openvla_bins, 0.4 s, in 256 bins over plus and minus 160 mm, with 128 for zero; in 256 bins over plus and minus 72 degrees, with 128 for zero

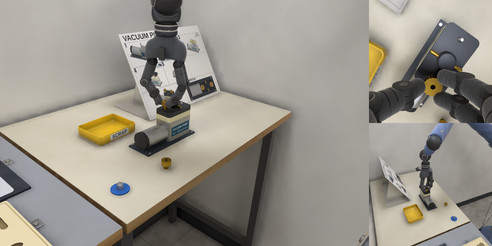R -56 -69 889, -4 90 42, 98 11 -14, 12, tips 0 -18 176, 15 18 177, -15 15 177. Base. Camera 444, 5 -91 -42

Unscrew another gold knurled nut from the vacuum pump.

129 128 126 132 56 95 0 128 128 128 128 128 128 128 128 128 128 128 128
